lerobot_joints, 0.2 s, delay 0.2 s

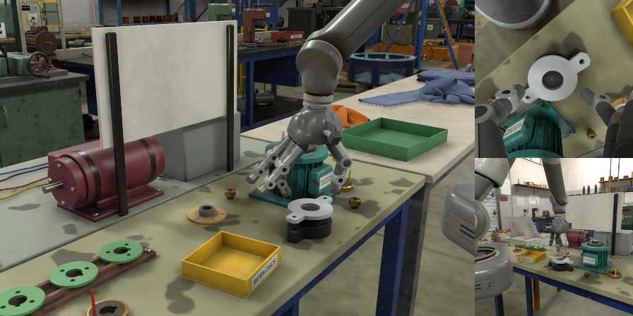R joints 0 25 40 120 -38 47 -41, 441 265 102, 3 2 -100, 8 100 2, 89, tips 0 -59 176, 30 121 160, 0 54 178, -30 124 158. Torso joints 720. Camera -474 720 495, 91 -29 -31, -30 -95 1
{"j1.pos": -0.2, "j2.pos": 25.2, "j3.pos": 40.2, "j4.pos": 120.0, "j5.pos": -37.7, "j6.pos": 47.5, "j7.pos": -41.1, "grip.pos": 59, "thumb_x.pos": 0.0, "thumb_y.pos": -58.7, "thumb_z.pos": 176.3, "index_x.pos": 30.3, "index_y.pos": 121.1, "index_z.pos": 160.3, "middle_x.pos": 0.0, "middle_y.pos": 54.0, "middle_z.pos": 178.2, "ring_x.pos": -30.3, "ring_y.pos": 123.8, "ring_z.pos": 157.6, "t1.pos": 720.0}

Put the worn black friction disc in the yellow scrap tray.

{"j1.pos": 8.4, "j2.pos": 14.0, "j3.pos": 43.6, "j4.pos": 124.9, "j5.pos": -31.4, "j6.pos": 35.1, "j7.pos": -43.3, "grip.pos": 43, "thumb_x.pos": 0.0, "thumb_y.pos": -49.3, "thumb_z.pos": 176.4, "index_x.pos": 30.3, "index_y.pos": 124.2, "index_z.pos": 157.3, "middle_x.pos": 0.0, "middle_y.pos": 35.7, "middle_z.pos": 178.2, "ring_x.pos": -30.3, "ring_y.pos": 124.6, "ring_z.pos": 156.8, "t1.pos": 719.9}
